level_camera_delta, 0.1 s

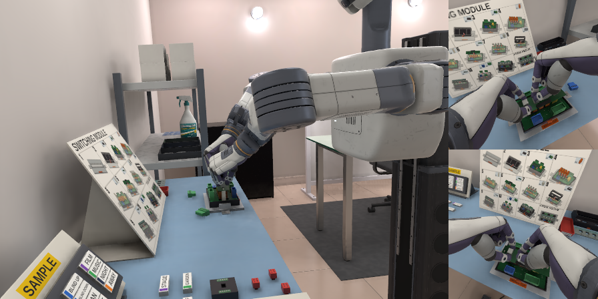R -27 261 999, 14 86 -49, -99 8 -14, 0, tips 16 39 124, 17 50 125, 6 44 66, -10 42 59, -21 41 54. L -20 273 966, -3 90 44, 100 1 6, 4, tips 18 -34 124, 16 -61 126, 7 -45 63, -10 -43 56, -22 -42 51. Base. Camera 351, -1 18 98, 100 6 0

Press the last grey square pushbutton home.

R502510500501500499500t500507498i501496498m500500501r500500500l500500500 L499501500500500500509t499507500i499494499m500501505r500501504l500502504
